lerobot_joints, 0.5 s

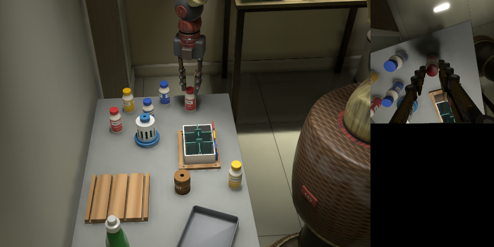R joints 61 22 34 89 0 35 -112, 308 -497 101, 0 0 -100, -78 62 0, 30. Torso joints 282. Base. Camera 797 497 914, -32 -68 -66, -90 44 -2
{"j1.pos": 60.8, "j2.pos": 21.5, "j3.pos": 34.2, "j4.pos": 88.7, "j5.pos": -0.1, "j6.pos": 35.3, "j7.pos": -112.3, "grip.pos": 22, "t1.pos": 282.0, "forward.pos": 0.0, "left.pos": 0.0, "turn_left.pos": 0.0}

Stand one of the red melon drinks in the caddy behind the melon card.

{"j1.pos": 60.6, "j2.pos": 21.4, "j3.pos": 34.2, "j4.pos": 88.8, "j5.pos": -0.9, "j6.pos": 35.1, "j7.pos": -111.4, "grip.pos": 15, "t1.pos": 282.0, "forward.pos": -0.1, "left.pos": 0.1, "turn_left.pos": 0.0}
